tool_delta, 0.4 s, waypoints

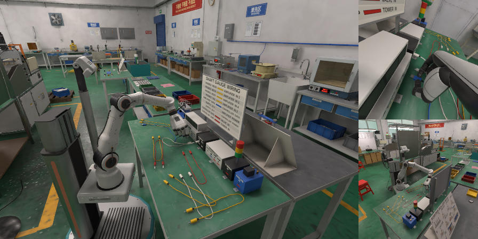R 51 702 1202, 28 96 9, 31 0 -95, 0, tips 24 50 154, 26 80 156, 9 64 89, -15 61 79, -31 59 72. Base. Camera 1554, 0 42 91, 100 0 0

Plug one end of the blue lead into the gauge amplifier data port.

R507498502500500497501t503506498i501496498m500500500r501500500l501500501
